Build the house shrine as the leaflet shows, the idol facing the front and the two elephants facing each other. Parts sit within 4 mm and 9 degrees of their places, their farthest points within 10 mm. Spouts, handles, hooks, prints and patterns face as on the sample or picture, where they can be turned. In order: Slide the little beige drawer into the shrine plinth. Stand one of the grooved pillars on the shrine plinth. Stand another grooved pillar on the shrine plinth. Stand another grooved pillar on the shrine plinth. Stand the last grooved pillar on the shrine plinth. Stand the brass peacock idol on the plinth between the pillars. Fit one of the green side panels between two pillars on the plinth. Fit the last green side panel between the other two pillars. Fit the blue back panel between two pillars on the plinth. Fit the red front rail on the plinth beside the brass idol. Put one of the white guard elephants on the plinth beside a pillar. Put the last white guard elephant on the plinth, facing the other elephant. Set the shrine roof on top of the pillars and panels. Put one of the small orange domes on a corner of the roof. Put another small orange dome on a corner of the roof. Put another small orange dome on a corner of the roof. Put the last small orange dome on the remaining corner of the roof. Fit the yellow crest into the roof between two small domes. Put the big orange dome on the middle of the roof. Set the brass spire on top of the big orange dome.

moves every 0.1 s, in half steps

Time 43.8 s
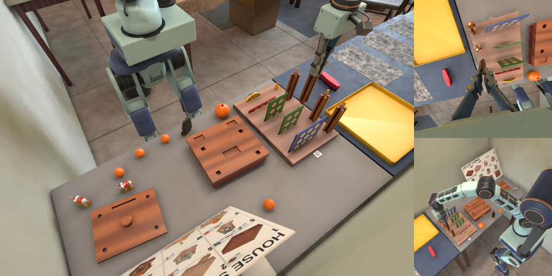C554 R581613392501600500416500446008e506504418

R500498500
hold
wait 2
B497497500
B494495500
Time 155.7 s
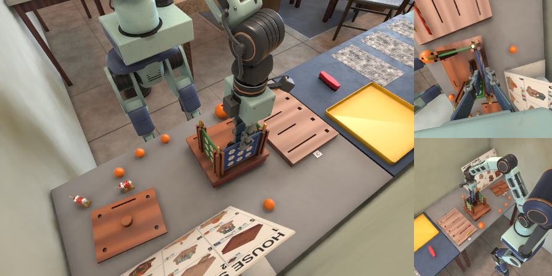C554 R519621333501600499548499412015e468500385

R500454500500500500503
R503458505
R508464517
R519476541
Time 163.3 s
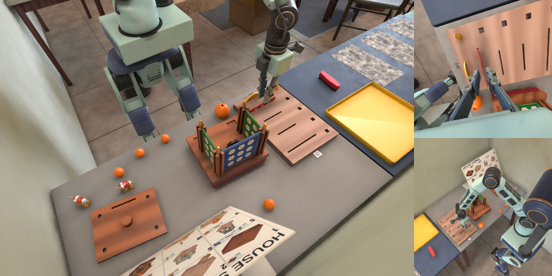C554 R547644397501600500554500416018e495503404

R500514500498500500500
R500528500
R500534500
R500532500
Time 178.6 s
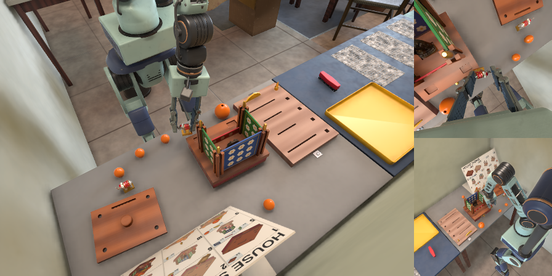C554 R481636360482597483405478476044e483491412

R597496535496482503500
R597496535495480503500
R599496535494480501500
R593496536496482503500
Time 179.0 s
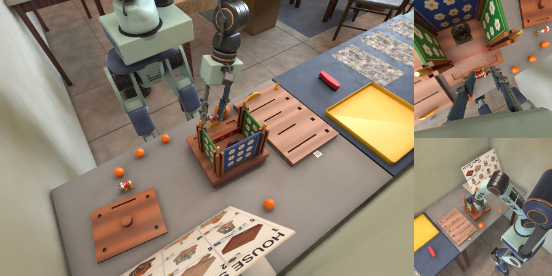C554 R500635367482596478410475465044e492493424

R581496528496484503500
R568500523496488503500
R544510515498492500500
R522518508
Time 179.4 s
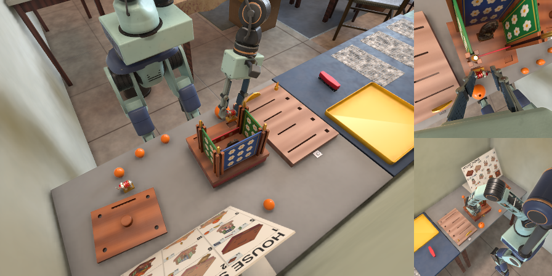C554 R515636372482595474414472457044e498496430

R507520503
R502516502
hold
R500502500
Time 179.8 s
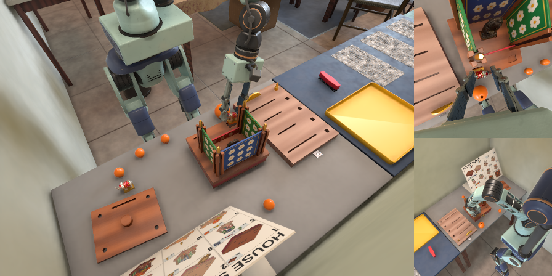C554 R516639372483595474414473457044e501498430

hold
hold
R500502498500498500500
R500506498498498500500
R500508500498498502500
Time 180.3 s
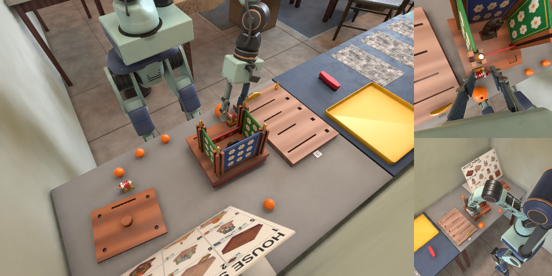C554 R516640372483595473414473456044e501499430

R500508500
R500506502
R501504504
R501502504506500499500
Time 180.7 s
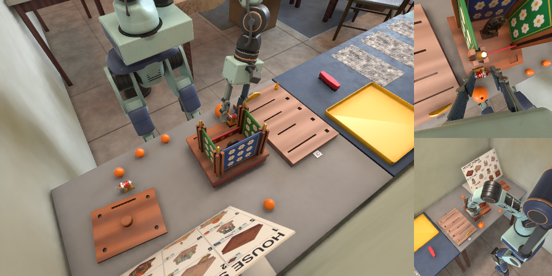C554 R516641373483595473415472456044e502500430

R500504498516500499500
R498506492522500498500
R498506492522500498500
R500506492520500496500
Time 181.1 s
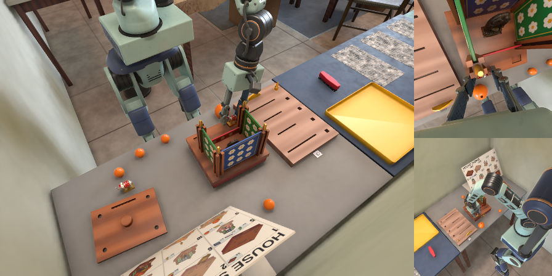C554 R516642371484598488414480452044e498499418

R499508494512500498500
R500510498
R500500502
hold
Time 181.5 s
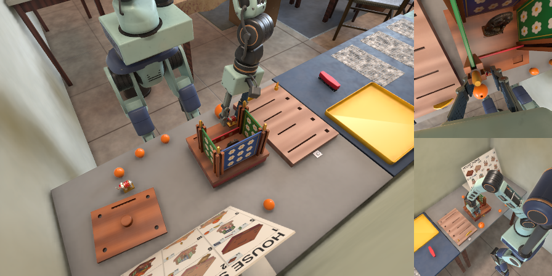C554 R516643371485598491414482452044e496499414

hold
hold
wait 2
R500500500500500500514
hold
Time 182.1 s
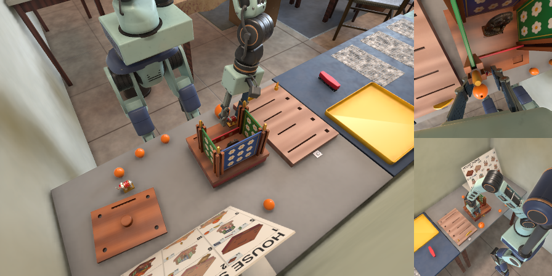C554 R516643371485598491414482452052e496499414

hold
hold
hold
hold
R500484500
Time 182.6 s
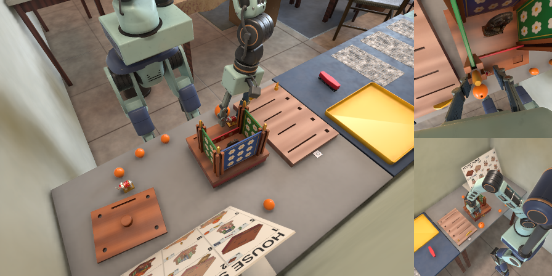C554 R516643371485598491414482452058e496499414

R500468500
R500462500
R498466498
R491460498500504500500
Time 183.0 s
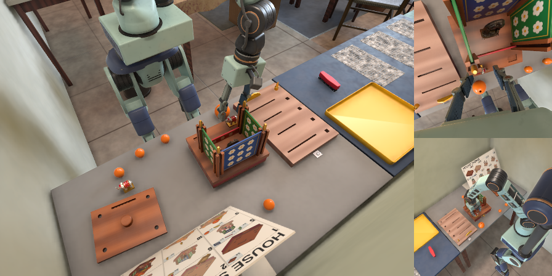C554 R515635371485598491414482452058e492495416

R479456498498512500500
R456464495496528499500
R434480489493542497500
R413496483493554495500
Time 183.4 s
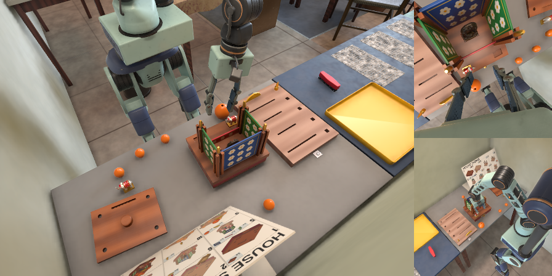C554 R504628369485598491405483475058e485490419

R402504479491564494500
R401508475489570494500
R407508472489572494500
R414508467489572494500
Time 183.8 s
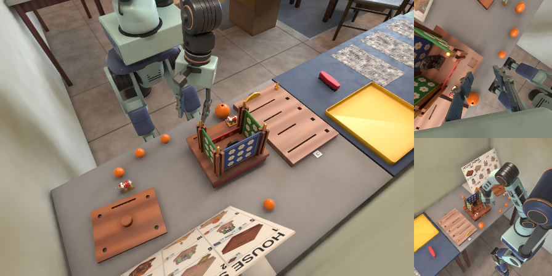C554 R483630364485599492404488527058e480487417

R423506463489572494500
R430506459489572496500
R438504456489572496500
R445504452489572494500
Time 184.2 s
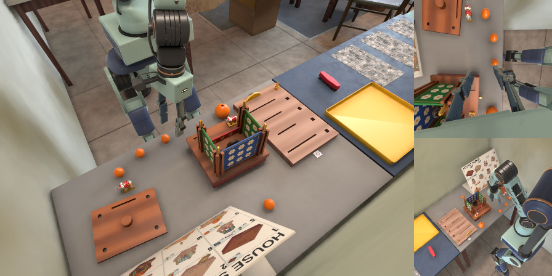C554 R468631355485599492433496574058e479489411

R449504451489572494500
R453502448487572495500
R453502450487572495500
R453502450489572494500
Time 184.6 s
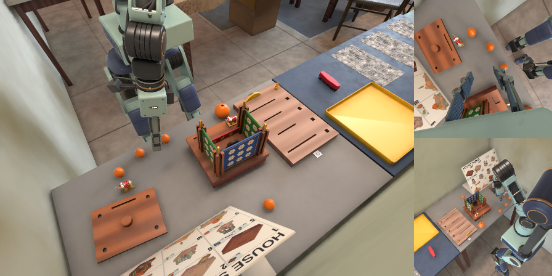C554 R457631344485598491481506598058e480493404

R451502449489572494500
R453502448489572494500
R453502450489570494500
R453502450489570494500
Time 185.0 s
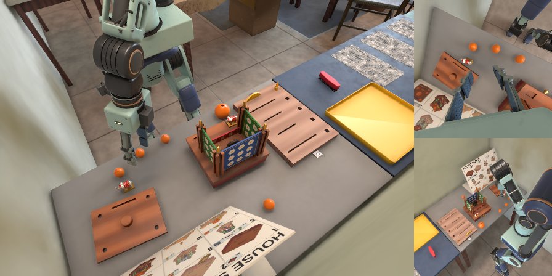C554 R447632333485599492535513593058e482499396

R453504450489572494500
R453506450489572494500
R453510450489570494500
R461528459489558496500
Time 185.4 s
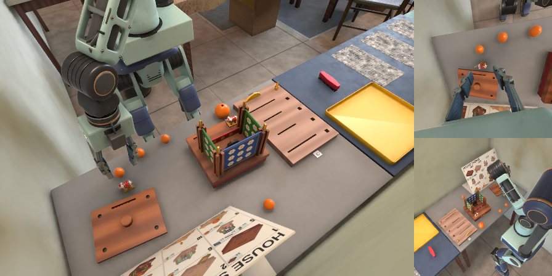C554 R436634323485599492578517561058e483507387

R471544467491546498500
R484548481496528499500
R492542491498512498500
R498530498
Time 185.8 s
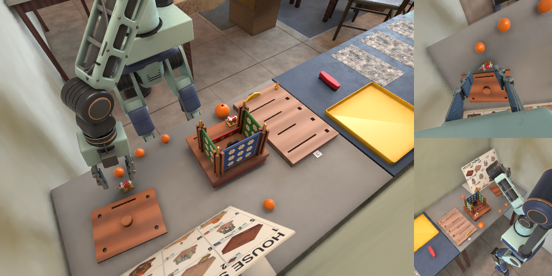C554 R433643319485599492588517545058e483516379

R500518500
R500508500
hold
hold
hold
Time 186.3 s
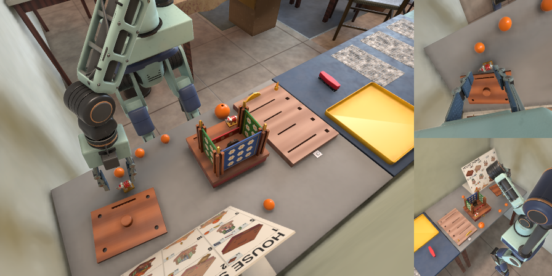C554 R433645319485599492588517545058e482517377

R500510502500494500500
R501522504500488502500
R500534502500488502500
R500538502500492500500
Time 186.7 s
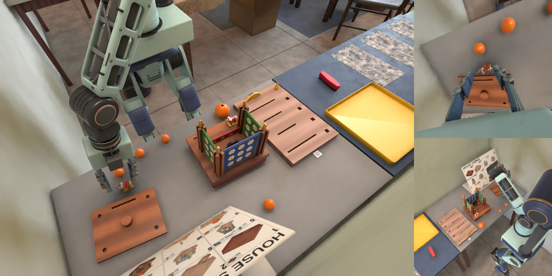C554 R433649319485598491584518550058e481518376

R498530500
R498518500
R502508500
hold
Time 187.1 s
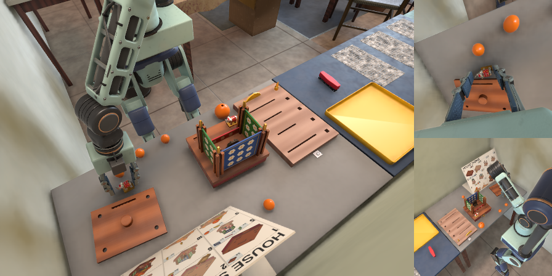C554 R433654320485598491584518552058e480520374

R500500500
R500500500500500500460
R500500500500500500460
R500500500500500500460
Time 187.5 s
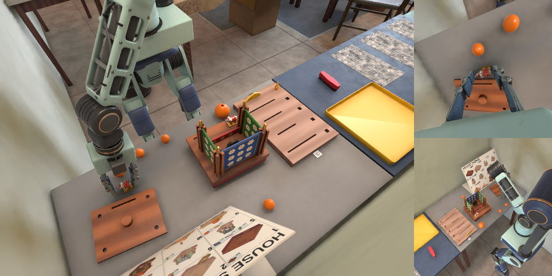C554 R433654320485598491584518552047e480520374

R500500500500500500460
R500500500500500500490
R500500500500500500490
R500500500500500500490
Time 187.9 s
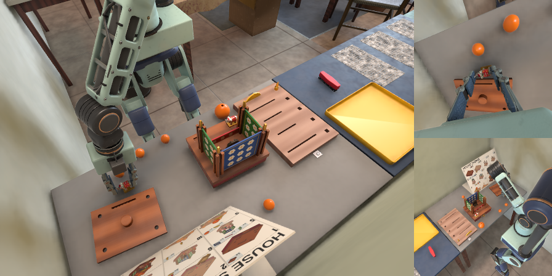C554 R433654320485598491584518552044e480520374

hold
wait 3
R500490500
R500476502500498500500
R503460504500492500500
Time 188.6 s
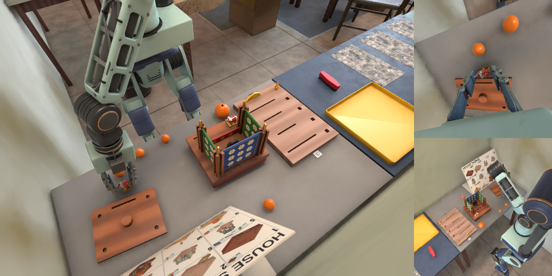C554 R433653320485598491584518552044e480519375

R506452509502484500500
R514458520506468499500
R522470528507450496500
R526484536509438496500
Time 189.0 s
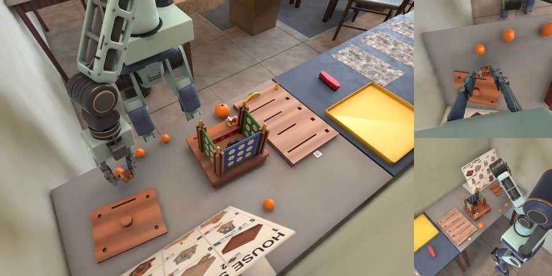C554 R435644323488599490573516567044e477509380

R528492539509430494500
R531496541509426494500
R531496543507426494500
R531496543505426493500
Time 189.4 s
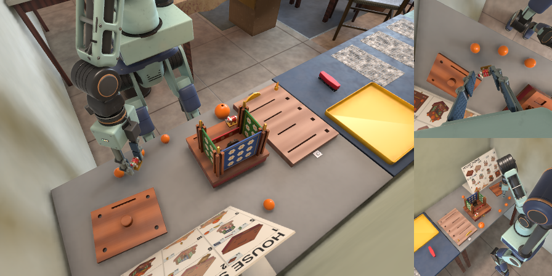C554 R443642332497600492522508597044e468501384

R531496543503424493500
R531496543503424493500
R531496543501426494500
R531496541498426492500
